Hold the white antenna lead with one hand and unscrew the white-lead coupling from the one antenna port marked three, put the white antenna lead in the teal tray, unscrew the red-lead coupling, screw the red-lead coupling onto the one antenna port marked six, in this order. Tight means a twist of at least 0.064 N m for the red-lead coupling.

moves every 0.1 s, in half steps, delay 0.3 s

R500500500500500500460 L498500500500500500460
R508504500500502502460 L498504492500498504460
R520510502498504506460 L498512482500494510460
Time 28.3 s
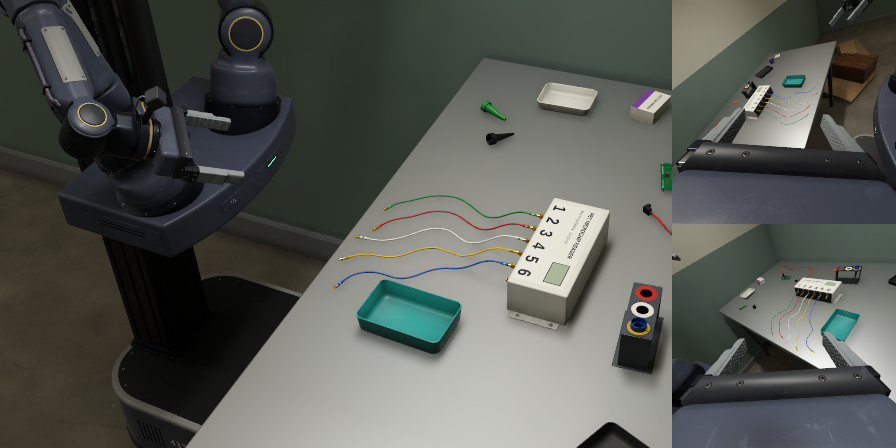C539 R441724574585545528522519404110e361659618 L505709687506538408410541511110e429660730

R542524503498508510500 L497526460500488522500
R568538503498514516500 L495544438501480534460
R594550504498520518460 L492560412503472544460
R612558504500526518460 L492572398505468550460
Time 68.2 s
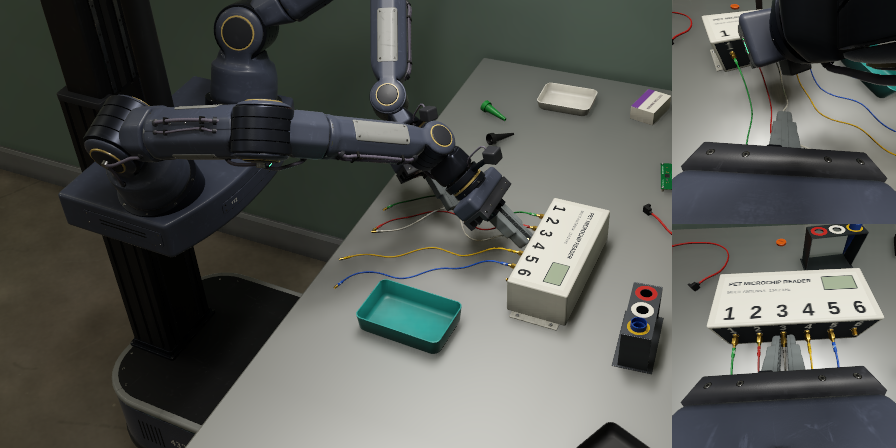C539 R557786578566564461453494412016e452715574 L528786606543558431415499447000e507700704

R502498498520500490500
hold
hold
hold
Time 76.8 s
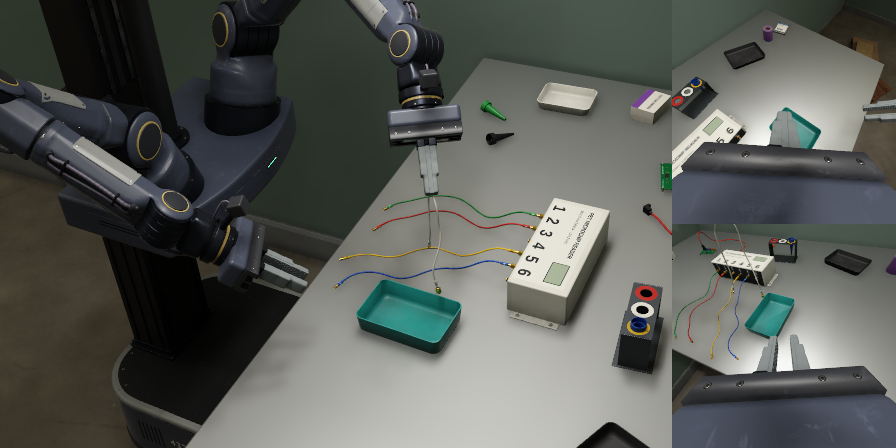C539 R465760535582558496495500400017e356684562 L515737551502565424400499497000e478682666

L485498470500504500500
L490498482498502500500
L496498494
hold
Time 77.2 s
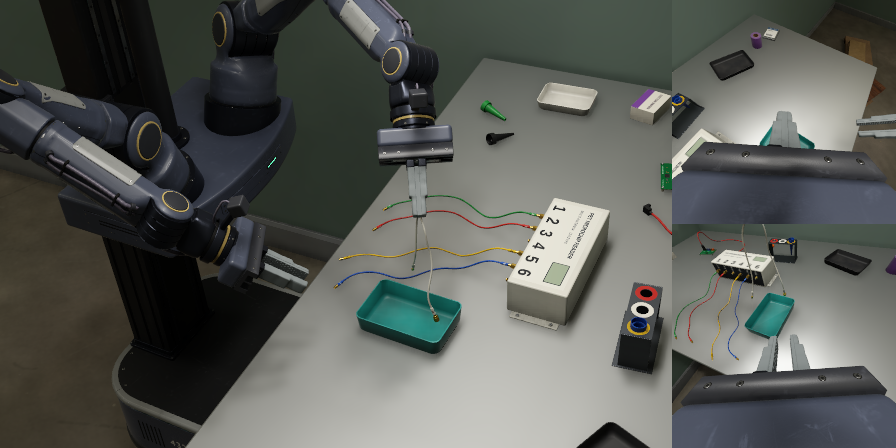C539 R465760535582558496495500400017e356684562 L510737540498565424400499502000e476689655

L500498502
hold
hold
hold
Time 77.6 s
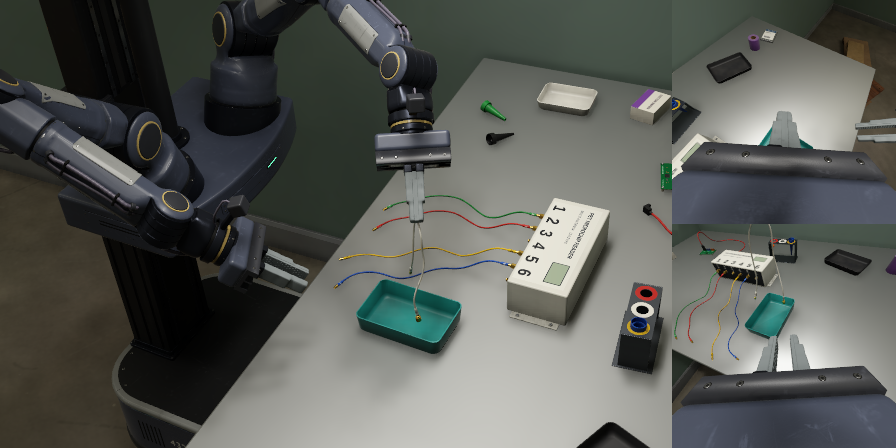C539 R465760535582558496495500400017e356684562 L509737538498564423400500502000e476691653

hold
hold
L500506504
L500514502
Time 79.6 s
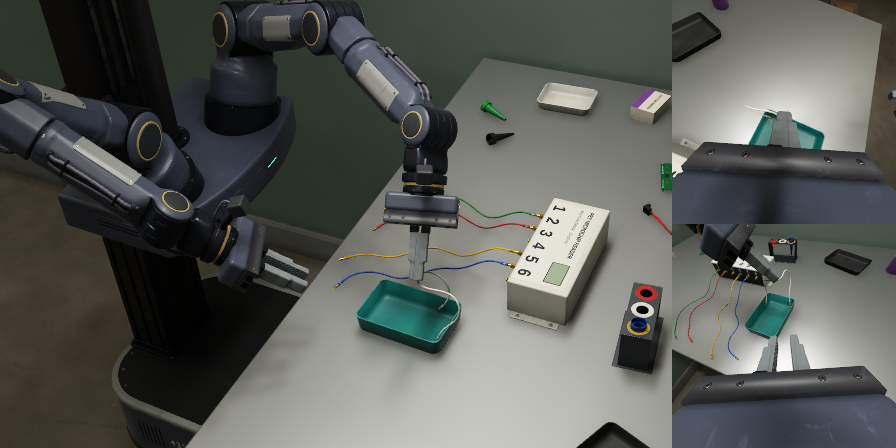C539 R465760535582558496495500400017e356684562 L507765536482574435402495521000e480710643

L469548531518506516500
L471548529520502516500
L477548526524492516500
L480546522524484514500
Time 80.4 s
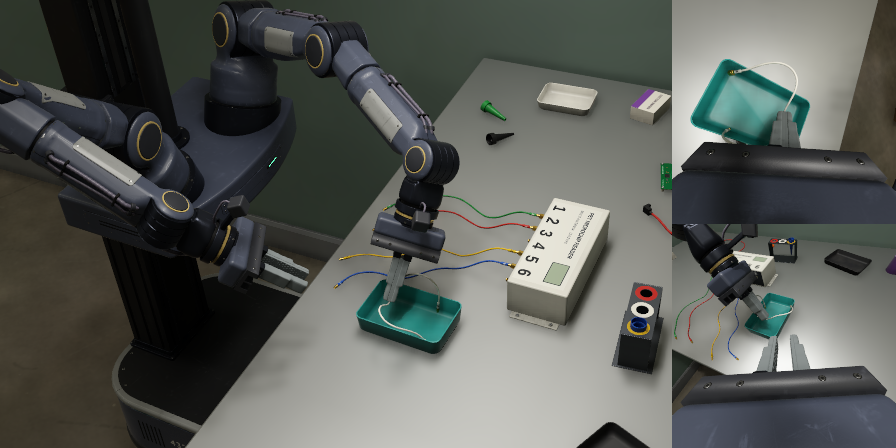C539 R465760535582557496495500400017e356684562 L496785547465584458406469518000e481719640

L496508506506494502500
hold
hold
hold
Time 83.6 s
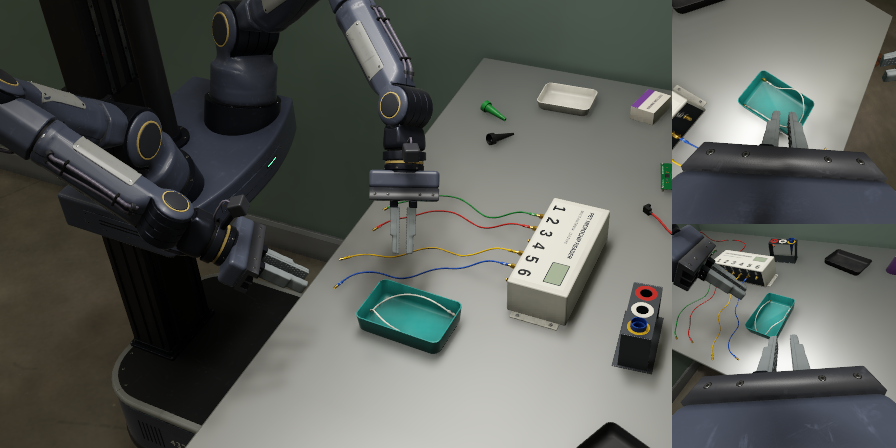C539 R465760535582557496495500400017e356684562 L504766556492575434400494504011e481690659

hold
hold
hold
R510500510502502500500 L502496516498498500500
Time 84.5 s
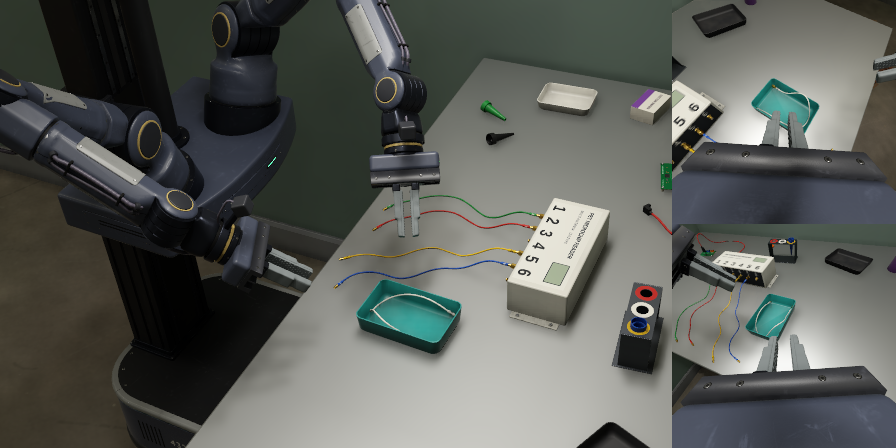C539 R468761537582557496494502400017e358684561 L506762560498569428400500502011e483684668

R610514578526518498500 L528474629494490500500
R607514576526518498500 L528476627494492500500
R610514578526520498500e618532480 L530476629494492500500
R610516578526520498500e620540484 L530476629496492500500
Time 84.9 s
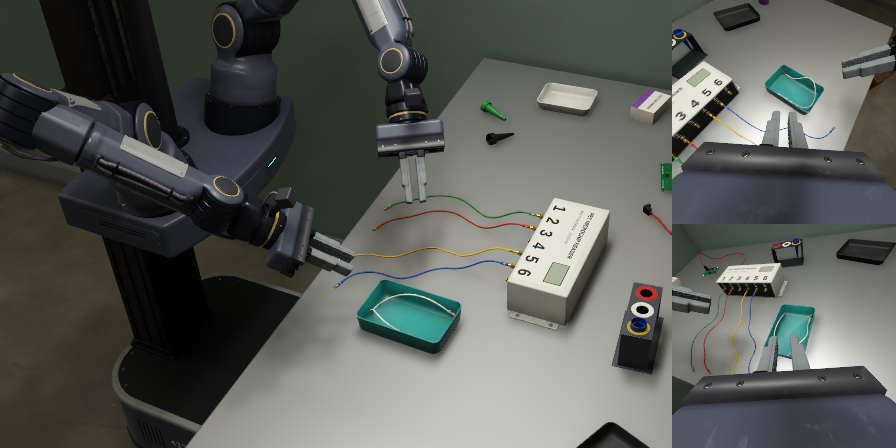C539 R486764549582556496484516403017e372686554 L511758580503567426400501497011e486678687

R609514576526518496500e618548490 L528476627496490500500
R607514574526518496500e616556496 L528476627494490500500e464492605
R607516572524518498500e614560506 L528476629494490500500e456494597
R601518566520516498500e606560514 L530476627494492500500
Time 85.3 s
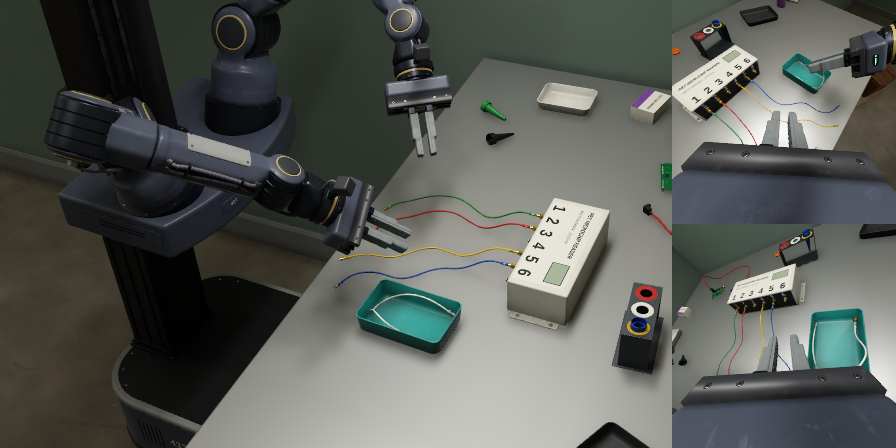C539 R508767564583556495472534410017e395692549 L518753606508564423400500490011e484674711

R593522554516512498500 L528476627494492500500
R583526540510508498500 L528476623494492500500
R575528527506504498500 L524478612496492500500
R568532519 L522480596496494500500
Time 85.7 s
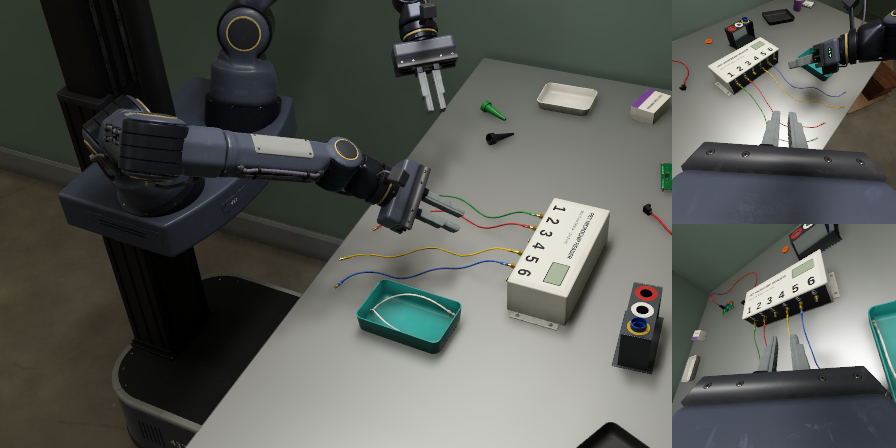C539 R530771578583555495463549421017e418704550 L524749632514561422401500483011e475671730

R560530515 L517484570496496500500
R552526513 L511490546498496500500
R536518507 L504494520
R522510504
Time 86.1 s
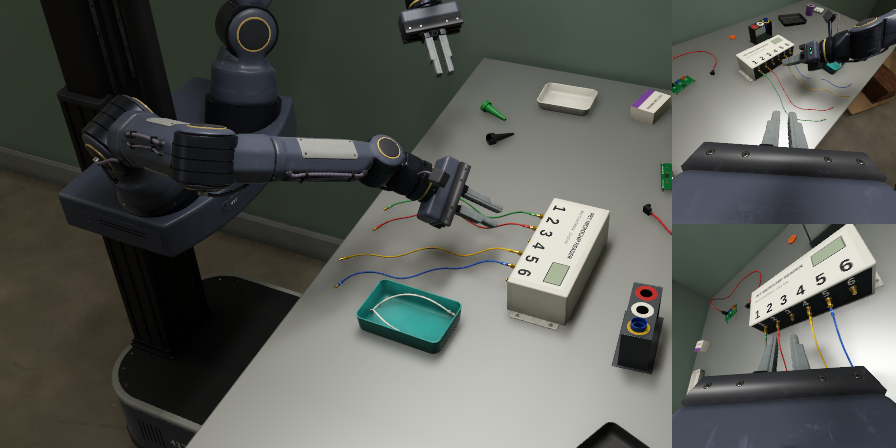C539 R546777585583555495460553425017e434713555 L530745655518558421403500477011e463668736

L498498500
hold
R498498498
hold
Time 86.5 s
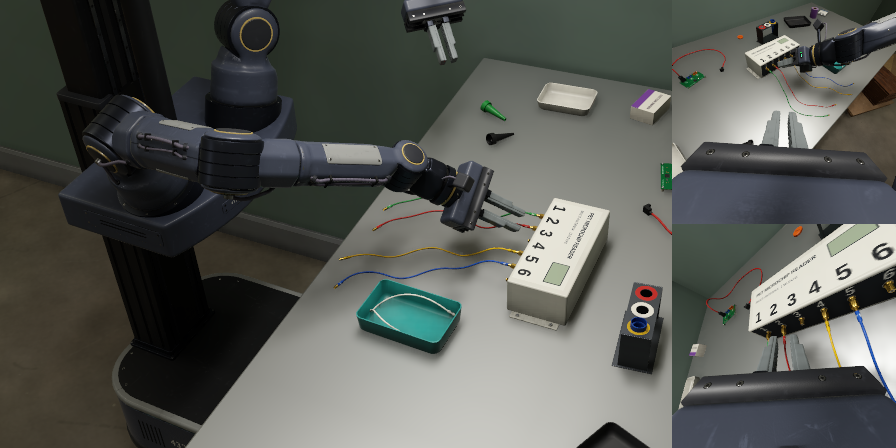C539 R555782587583555495460553425017e441718560 L532743661520557421403499476011e461667736

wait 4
L496498498
R496498498
hold
hold
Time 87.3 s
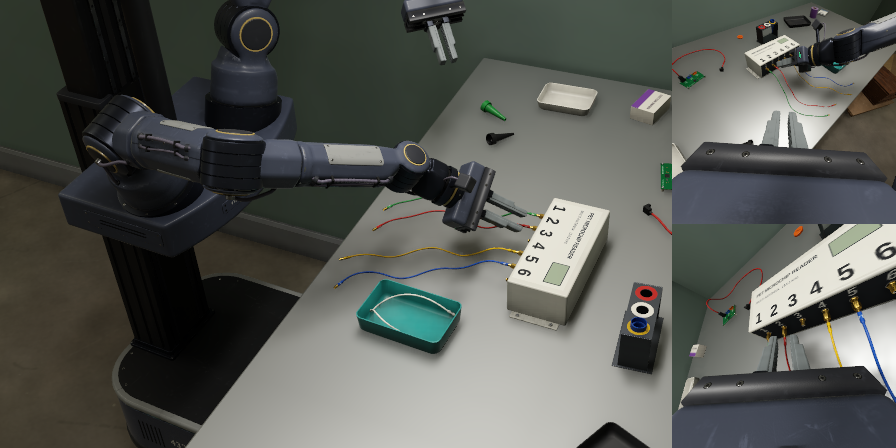C539 R556782587584555495461553425017e441719560 L531744661519558421403499476011e461667736

hold
R502500500
R506502500
R512508500
R516512498
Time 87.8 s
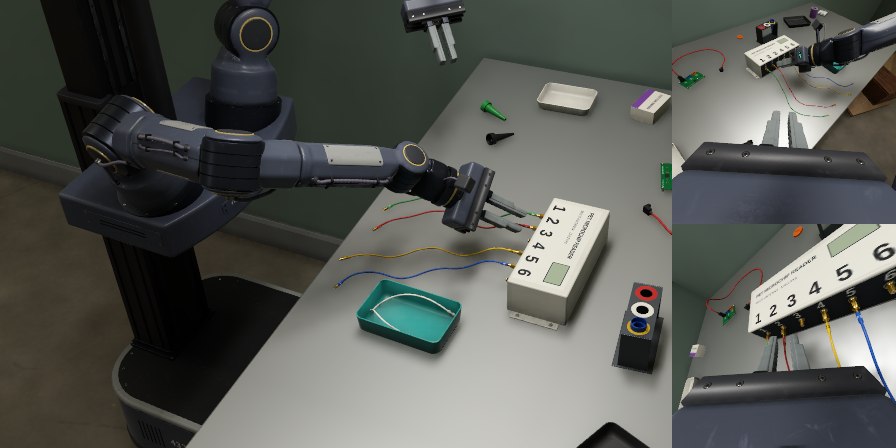C539 R555782587584555495461553425017e441719559 L531744661519558421403499476011e461667736

R518514498
R518512500
R514508500
R508506500
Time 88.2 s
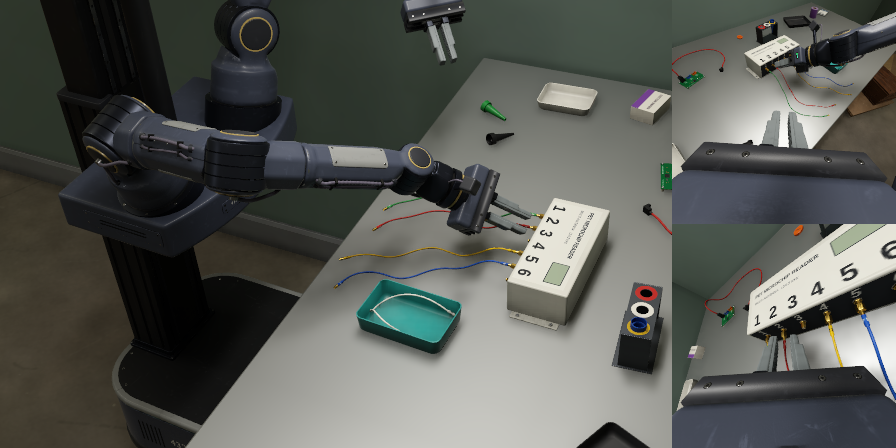C539 R558784587584555495460553425017e443720561 L531744661519558421403499476011e461667736

hold
R500498500
hold
R498498500500500500483
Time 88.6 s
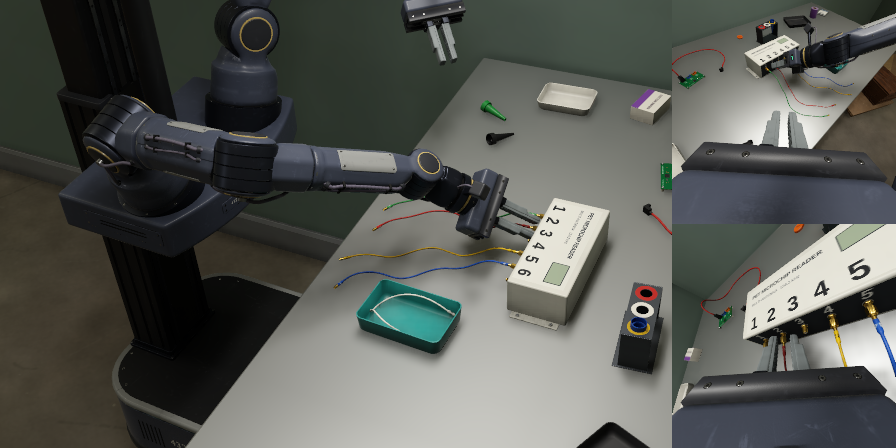C539 R561786586584555495460553425017e445722563 L531744661519558421403499476011e461667736

hold
hold
hold
hold
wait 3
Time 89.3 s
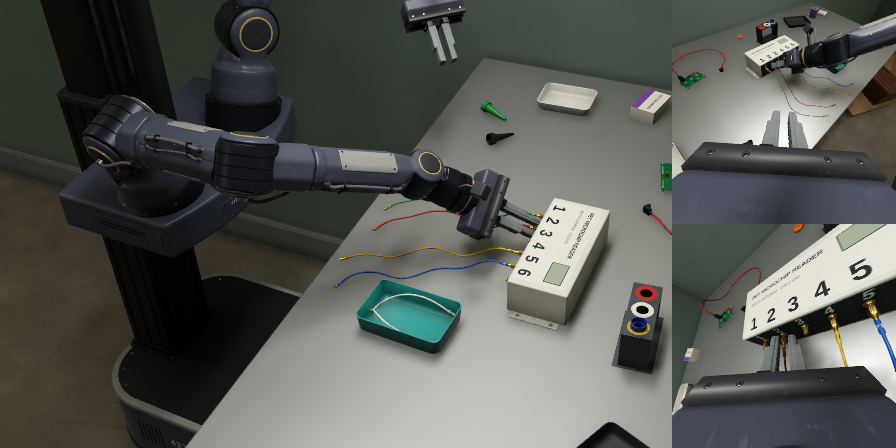C539 R561786587584555495460553425008e446722563 L531744661519558421403499476011e461667736

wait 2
R498500498458500521500
R498500498421500540500e558440607
R498500498423500539500
R498498500448498525500
R498498500474498512500
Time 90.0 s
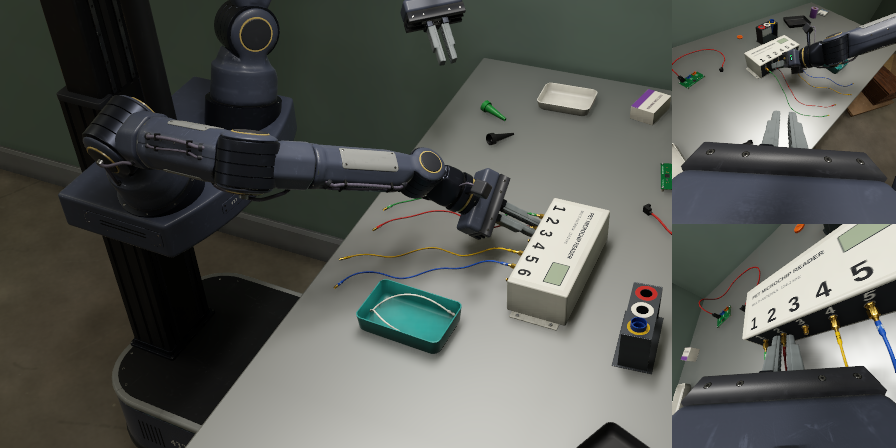C539 R561786586581558490458544421007e448719567 L531743660520558421403499476011e461667736

hold
hold
R498498500500500500510
R498498500500500500504
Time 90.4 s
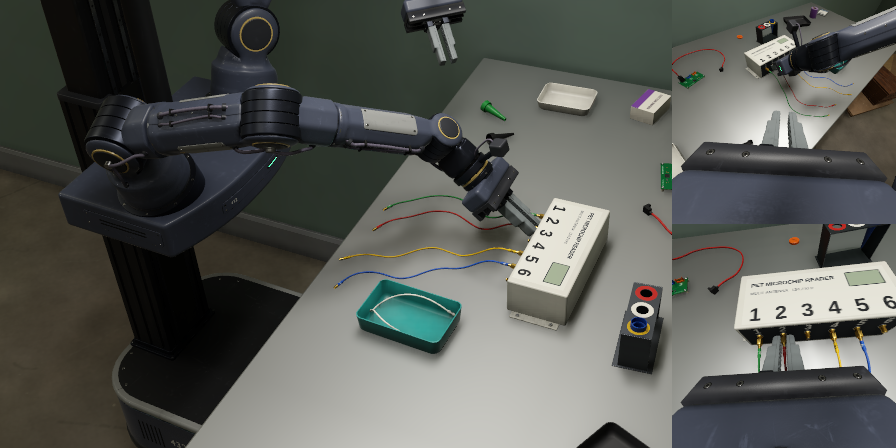C539 R561786586567565464453500412007e456714582 L531744661519558421403499476011e461667736

hold
hold
hold
hold
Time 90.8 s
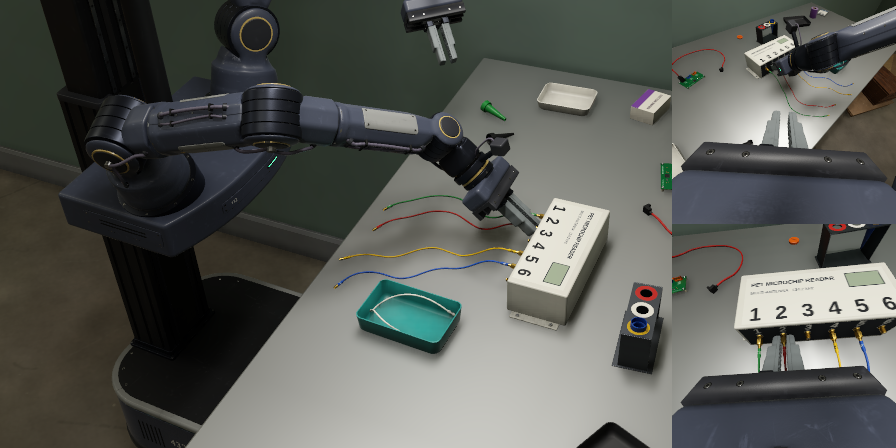C539 R561786586567565464453500412011e456714582 L531744661519558421403499476011e461667736

hold
hold
R494498494508500494500
R490500490516500492500
R490514490512500494500
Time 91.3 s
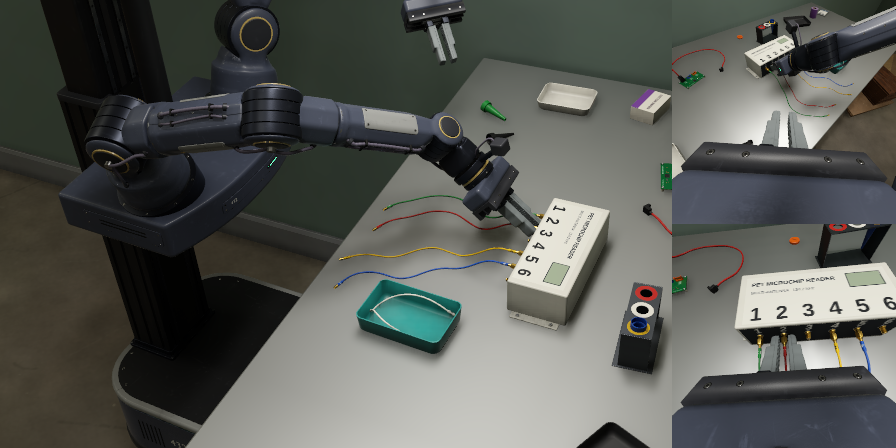C539 R561786586567565464453500412011e456714582 L531744661519558421403499476011e461667736

R496526496504500498500
R502526506
R506510516
R506480516
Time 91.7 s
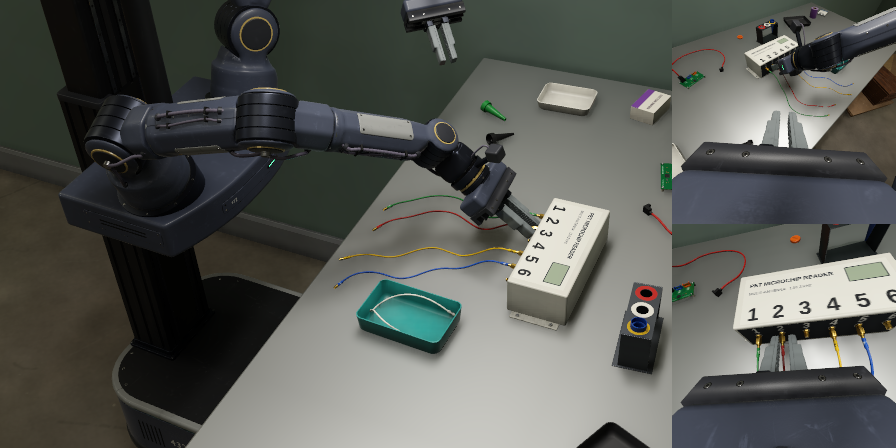C539 R561787586571564469454508411012e454714579 L531743661520557421403499476011e461667736

R498462506
R494462490
R490478482 L496498500
R490516484
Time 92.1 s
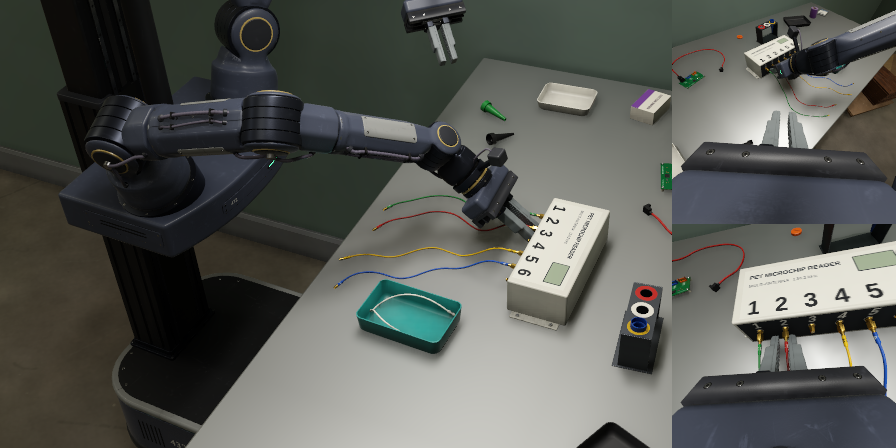C539 R561790587569565469453508412013e456716580 L531744660519558421403499476011e461667736

R496534494
R502530506500502500500
R508510516
R506480516
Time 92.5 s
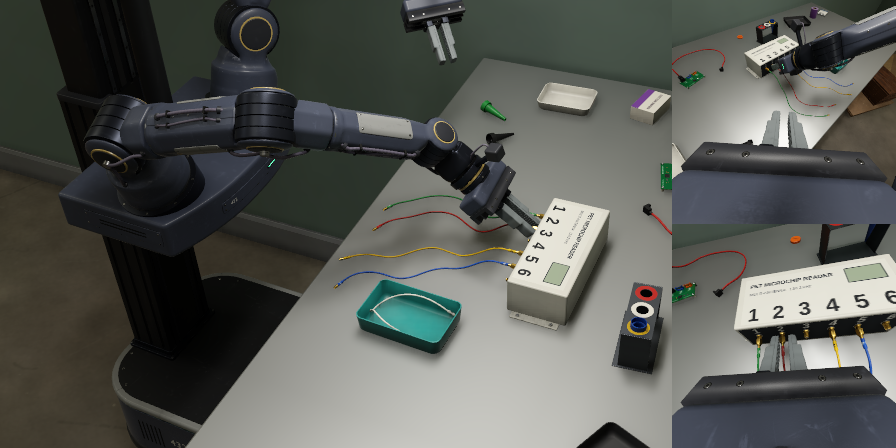C539 R561787586570564470454508411012e454713578 L531744661520557421403499476011e461667737

R500462506
R496460490
R492474482
R490516486
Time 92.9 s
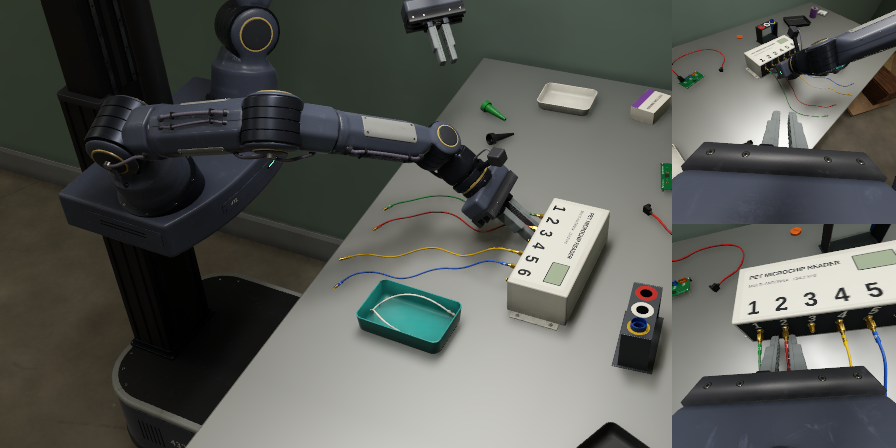C539 R561790587569565469453508412012e456716580 L531744660519558421403499476011e461667736

R496534494
R502530506
R508510516
R506480516
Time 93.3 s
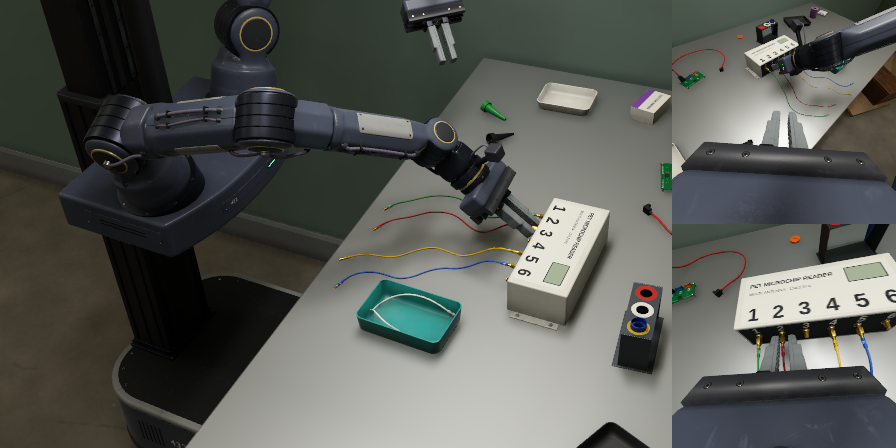C539 R561787586571564469454509412012e454714578 L531744661520557421403499476011e461667737

R500462504
R494462492
R490482484
R490516486
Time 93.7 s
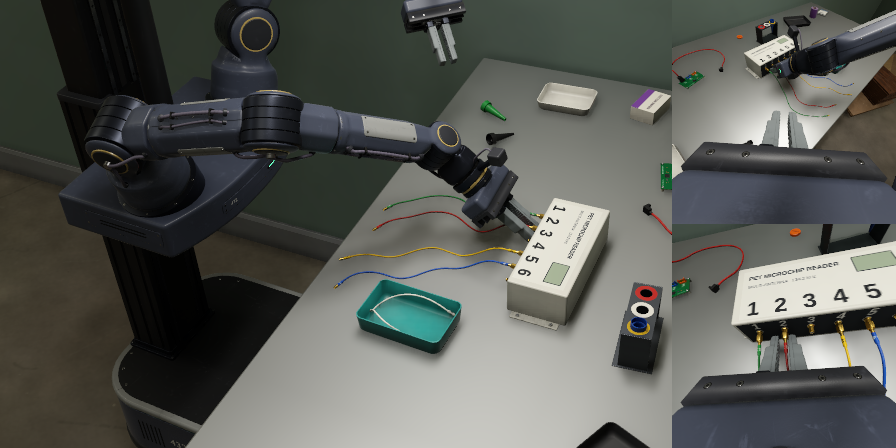C539 R561789587569565468452508412013e456716580 L531744660519558421403499476011e461667736

R496534494
R502532506
R508512516
R506480516
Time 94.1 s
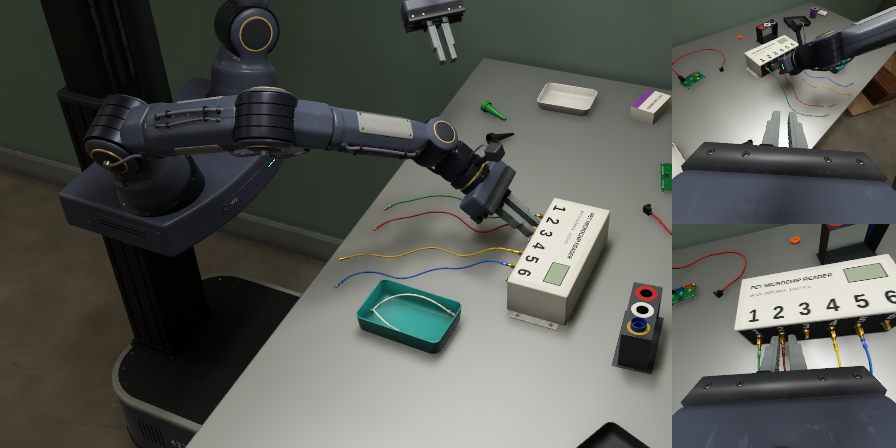C539 R561787586571564469454509412012e454713578 L531744661520557421403499476011e461667737

R500460506
R494460492
R490480484
R490516486
